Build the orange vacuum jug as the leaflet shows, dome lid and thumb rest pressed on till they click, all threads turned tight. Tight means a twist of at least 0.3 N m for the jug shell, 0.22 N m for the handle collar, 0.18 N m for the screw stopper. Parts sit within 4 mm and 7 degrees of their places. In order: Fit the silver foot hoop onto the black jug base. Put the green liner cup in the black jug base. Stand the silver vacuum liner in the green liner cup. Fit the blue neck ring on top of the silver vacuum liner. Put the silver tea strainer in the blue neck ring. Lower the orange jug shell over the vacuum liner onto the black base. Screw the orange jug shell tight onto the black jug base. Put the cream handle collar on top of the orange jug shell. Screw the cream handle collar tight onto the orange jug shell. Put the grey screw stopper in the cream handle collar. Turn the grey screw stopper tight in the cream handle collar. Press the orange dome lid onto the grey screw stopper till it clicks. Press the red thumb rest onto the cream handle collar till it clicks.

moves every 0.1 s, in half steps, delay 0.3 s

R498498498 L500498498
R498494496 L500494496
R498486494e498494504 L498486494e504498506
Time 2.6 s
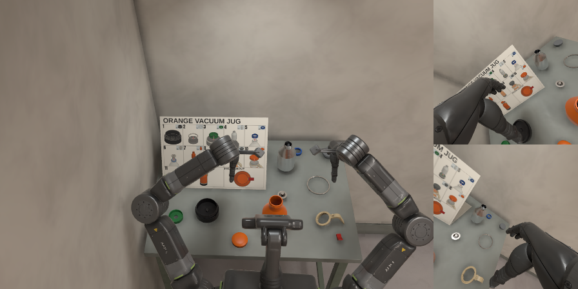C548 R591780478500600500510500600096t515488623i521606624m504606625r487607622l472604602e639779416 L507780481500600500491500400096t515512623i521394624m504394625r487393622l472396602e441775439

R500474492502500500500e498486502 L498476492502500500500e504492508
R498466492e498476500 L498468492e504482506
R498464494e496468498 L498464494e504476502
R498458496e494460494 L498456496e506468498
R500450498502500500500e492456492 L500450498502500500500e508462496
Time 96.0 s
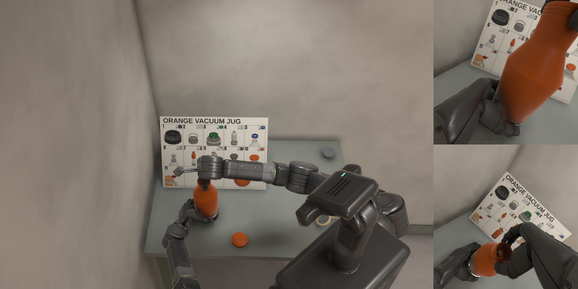C548 R481800481496600499488500599041t516514625i523570625m506569625r490543556l478542551e562773461 L479845478572559538547500412085t515502625i524402626m506402626r490457556l478458551e476796367

R500502500500506500500t501506500i500497500m500498500
R502502500502506500500t500499500i500501500m500501500
R502502500502498500500t501499500i500501500m500501500
R502502498500462498500t501499500i500502500m500502500
R502502498500422498500t501499500i500503500m500503500
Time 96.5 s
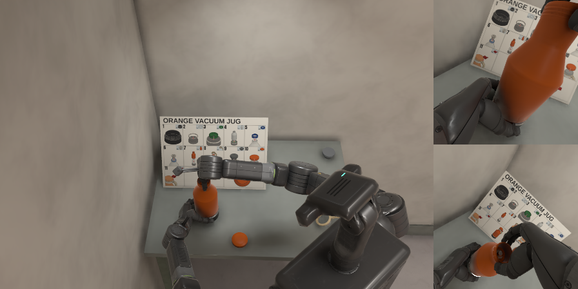C548 R481800481496600499489501599042t516513625i523570625m506570625r490543556l478542551e562773461 L479845478571559538547500412085t515502625i524401626m507402626r490457556l478458551e476796366

R504498498500402500500t500496500i500508500m500508500r500499501l500499501
R504496498500398500500t499495500i500509500m500510500r500499502e568492539
R502496496500396500500t499499500r500498506l501498505
R500496496500398500500t499503500i500504500r500499504l501499504
R500496496500398500500r500497504l501499506
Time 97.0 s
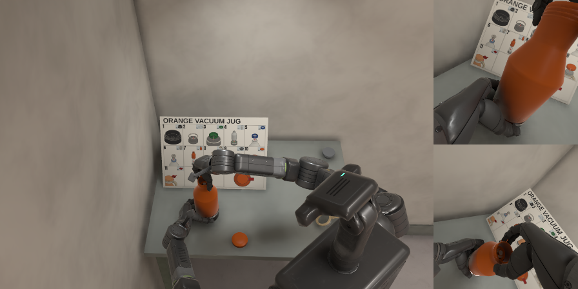C548 R481800481499600498439500579052t516509625i524576625m506576625r490542556l478541551e571775466 L479846478571559538547500412085t516502625i524401626m507402626r490457556l478458551e476797366

R502496498502398502500t499503500r500498503
R502494498500396502500r500499503l500499504
R500496498500396502500l500500502
R498494496500396502500t500501500r500501502
R500496496502402502500
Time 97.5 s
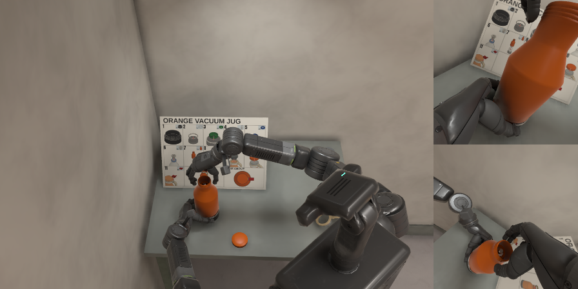C548 R481800481501600499400501499056t515511625i524582625m506582625r490539563l479539558e580770472 L479846479571559538547500412085t516502625i524401626m507402626r490457556l478458551e476797366

R500494494500438504500
R502498496500476502500
Rr500500501
hold
R502498498
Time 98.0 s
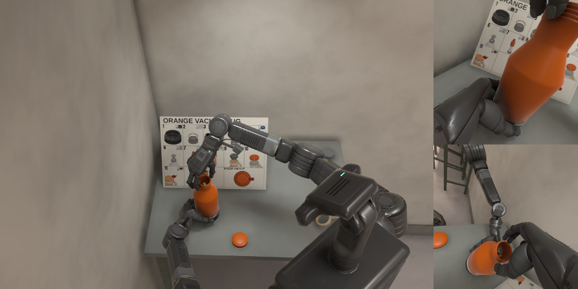C548 R481799480500600499427499432055t515512625i524582625m506582625r490540565l478539560e566762469 L479846479571559538547500412085t516502625i524401626m507403626r490457556l478458551e476797366

hold
Rt500504500i500495500m500495500
hold
R502498498500502500500t500505500i500495500m500495500
R502498498500504500500t500504500i500495500m500495500 Li499514502m499517499
R502498498500504500500t500504500i500495500m500495500
R502498498502504500500t500500499i500501500m500495500
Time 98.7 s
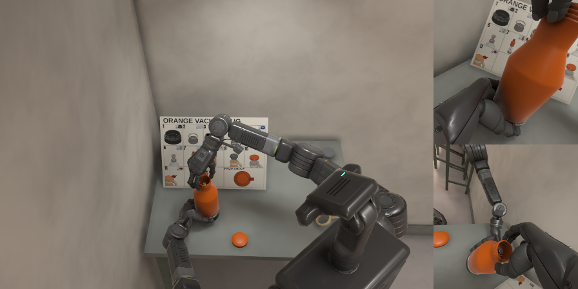C548 R481800480500600500427500431049t515514625i524578625m506578625r490540566l478539560e566762469 L479846479571559538547500412085t516502625i524401626m507402626r490457556l478458551e476797366

R502498500502524500500t500505499i500499500m500498499
R502498500500562500500t501513498i499495499m500496498r500501498l501500498
R504498500500590500500t502521496i499491498m500492497r500500497
R504498498500600500500t504520496i499490498m500491497l501500497
R504498496500604500500t505520496i499488498m500490497r500500497
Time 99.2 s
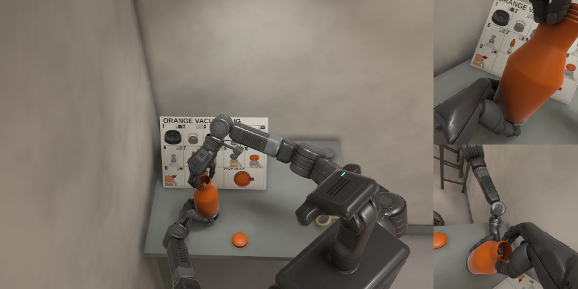C548 R481800480500600500422500438044t515516624i524576625m506574626r490540566l478539560e568763470 L479845479571559538547500412085t516502625i524401626m506402626r490457556l478458551e476797366

R502498496500602502500r500500497l500500498
R500498496500604502500t506519496r500500497l500500498
R500498496500602500500r500500497l500500498
R500496496500602500500
R500496496500604500500t506520496r500501497l500501498
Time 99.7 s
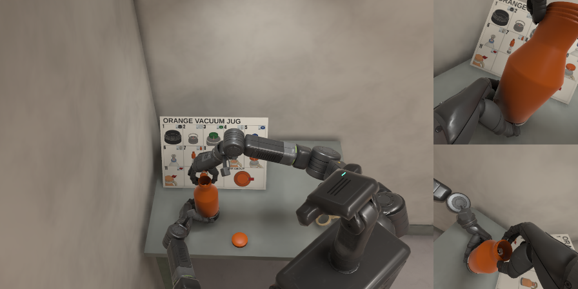C548 R482800481500600500402500520040t512519624i524575625m507574625r490540562l479540556e581771472 L479845479571559538547500412085t515502625i524402626m506403626r490457556l478458551e476797366

R500498496500604500500e426496465
R500498498500604498500
R502496498500580498500t507520496i498489498r500501498l500501498
R502496496500542498500
R504496498500514498500
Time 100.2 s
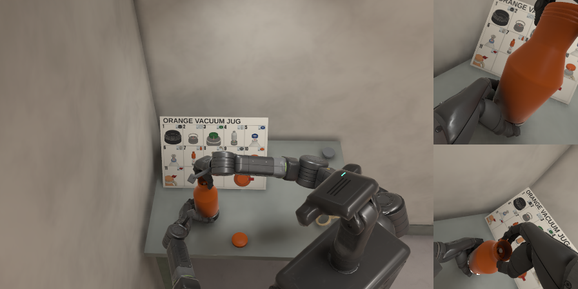C548 R482800480499600500449500586040t513519624i525575625m507574625r490540559l479540553e569773466 L479845479571559538547500412085t515502625i524402626m506403626r490457556l478458551e476797366

Rt508520496m499490498r499502499
hold
hold
R500498498t503511498i499494499m500495498
R500498498500504500500t499500500i501500500m500500499r501499500
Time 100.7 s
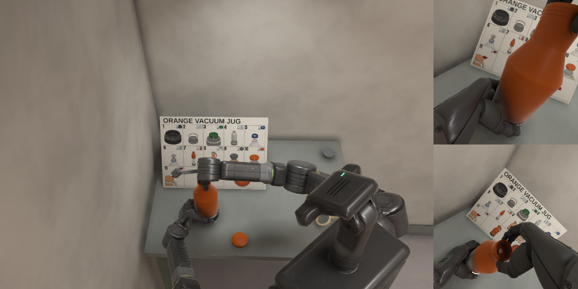C548 R482800480500600500492500600040t514519624i524575625m507573625r490542556l478541551e561772461 L479845479572559538547500412085t515502625i524402626m506403626r490457556l478458551e476796366

Rt499499500i500501500m500501500
R502496498500498500500t500499500i500502500m500502500
R502498500500462500500t501499500i499502500m500502500
R502498500500422500500t501498500i500503500m500503500
R504498500500400500500t501495500i500505500m500507500r500498502l500499503e578502546
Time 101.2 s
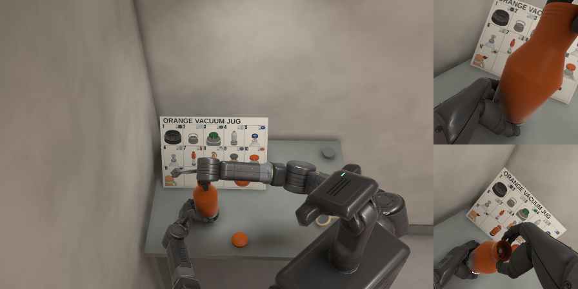C548 R482800480500600500493500600043t513517624i525576625m507574625r490542556l478541551e560772460 L479845478571559538547500412085t515502625i524402626m506403626r490457556l478458551e476796366

R504498498500396502500i500504500m500506500r499499506
R502498498500394502500m500504500l501498504
R500498498500394502500i499501500r500500504l501499504
R500496500500398502500r500500502l500500503
R500496500498398500500r500500502l500500503
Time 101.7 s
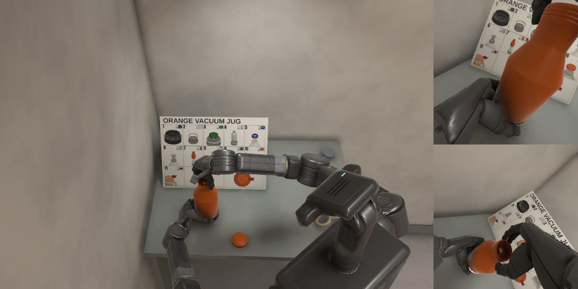C548 R482800480501600500435501576053t514512624i524581625m507581625r491540558l478541553e574773468 L479845478571559538547500412085t516502625i524402626m506403626r490457556l478458551e476797366

R500496500498398500500r500500502
R498496498498400502500t500501500r500500502
R500498498500400502500r500500502l500500501
R500498498500400502500r500500502
R500496496500428502500l500500501
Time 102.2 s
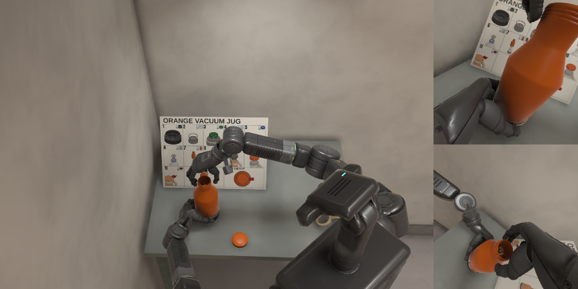C548 R482800480501600500400501492056t515511624i523582625m507582625r490540564l478540558e580768473 L479845479571559538547500412085t516502625i524402626m506403626r490457556l478458551e476797366

R500496496500468502500
hold
hold
hold
hold
